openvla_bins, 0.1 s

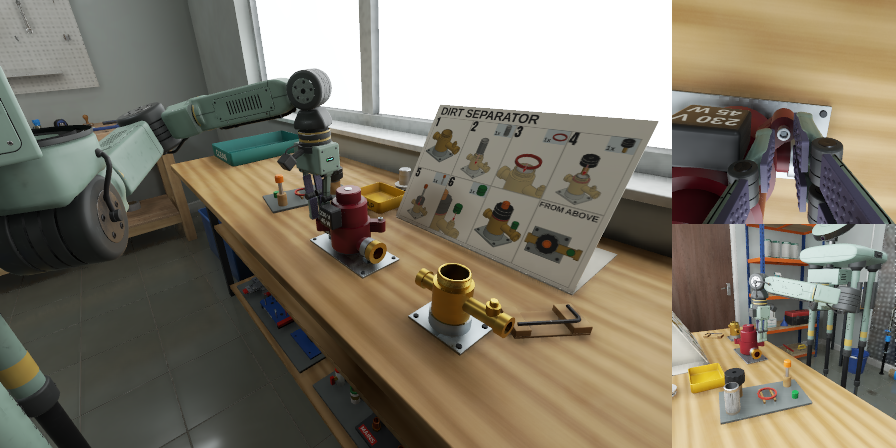R -30 -29 719, 7 89 45, -65 -30 70, 14. Base. Camera 390, -7 -89 -45

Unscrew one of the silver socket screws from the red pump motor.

128 128 128 128 128 128 17 128 128 128
